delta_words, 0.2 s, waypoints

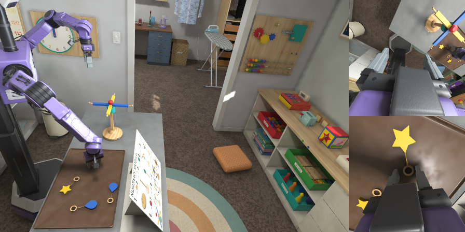R -354 967 857, -15 96 22, 82 -1 58, 46. L -487 538 1302, 0 100 0, 47 0 -88, 94. Base. Camera 992, 7 56 83, 99 -12 0

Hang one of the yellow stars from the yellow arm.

R up 1 away 4 tipaway 0 L right 1 down 1 away 7 tipaway 0 B500500500
